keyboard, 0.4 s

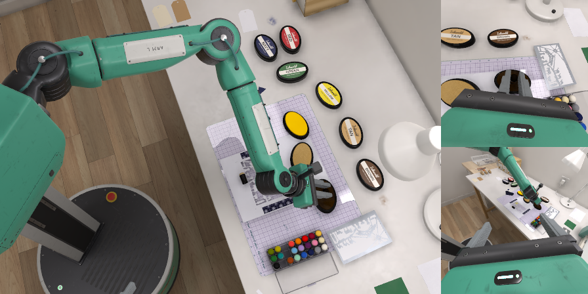R -204 1033 87, 38 45 81, 92 -23 -30, 110. L 198 1348 397, 72 69 7, 8 1 -100, 17. Camera 2307, -7 93 37, 100 7 0

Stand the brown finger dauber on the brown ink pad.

L> d1 f1 z15
